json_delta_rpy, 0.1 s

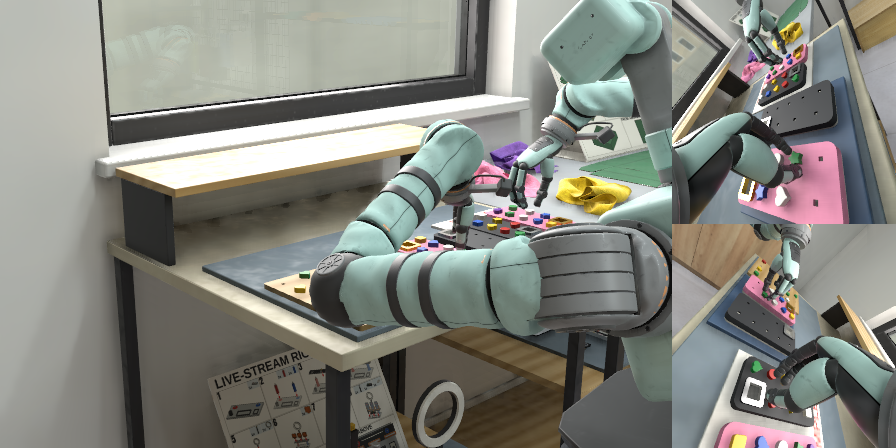R 517 -314 85, 1 2 -100, 49 87 2, 15, tips 12 25 104, 18 53 105, 3 53 106. L 510 -89 57, 0 -2 -100, -50 87 -2, 8, tips 12 -25 105, 14 -55 106, 5 -37 57. Base. Camera -217 1031 479, 64 -72 -28, -75 -66 0

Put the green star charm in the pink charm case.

{"right": {"grip": 0.20}, "left": {"position": {"x": -2.1, "y": 8.1, "z": 4.2}, "rotation": {"roll": 0.0, "pitch": 0.1, "yaw": 0.5}, "grip": 0.20, "thumb": {"thumb_x": -0.1, "thumb_y": 2.5, "thumb_z": 0.0}, "index": {"index_x": -0.5, "index_y": -1.7, "index_z": 0.0}, "middle": {"middle_x": 0.0, "middle_y": 0.5, "middle_z": 1.4}}}
